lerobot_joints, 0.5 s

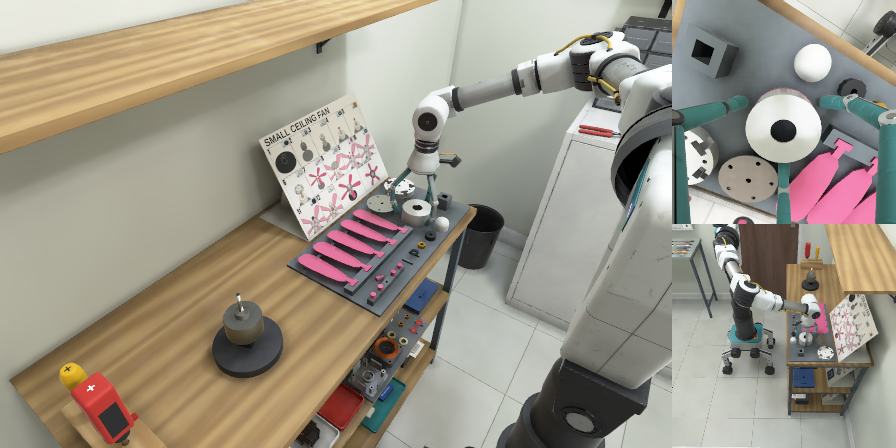R joints 88 70 -113 85 -89 65 107, 487 -442 834, 0 0 -100, 3 100 0, 97, tips 0 -55 200, 47 27 199, -48 27 199. Torso joints 413. Base. Camera 95 470 1544, 47 -63 -61, -80 -60 0
{"j1.pos": 87.6, "j2.pos": 69.7, "j3.pos": -112.6, "j4.pos": 84.9, "j5.pos": -89.2, "j6.pos": 64.5, "j7.pos": 107.0, "grip.pos": 55, "thumb_x.pos": 0.0, "thumb_y.pos": -55.1, "thumb_z.pos": 199.6, "index_x.pos": 47.2, "index_y.pos": 27.2, "index_z.pos": 199.2, "middle_x.pos": -47.6, "middle_y.pos": 27.2, "middle_z.pos": 199.1, "t1.pos": 413.5, "forward.pos": 0.0, "left.pos": 0.0, "turn_left.pos": 0.0}

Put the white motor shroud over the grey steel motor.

{"j1.pos": 87.5, "j2.pos": 69.7, "j3.pos": -112.5, "j4.pos": 85.0, "j5.pos": -89.3, "j6.pos": 64.6, "j7.pos": 107.0, "grip.pos": 45, "thumb_x.pos": 0.0, "thumb_y.pos": -45.5, "thumb_z.pos": 199.6, "index_x.pos": 38.9, "index_y.pos": 21.8, "index_z.pos": 199.2, "middle_x.pos": -39.4, "middle_y.pos": 22.4, "middle_z.pos": 199.1, "t1.pos": 413.5, "forward.pos": 0.0, "left.pos": 0.0, "turn_left.pos": 0.0}
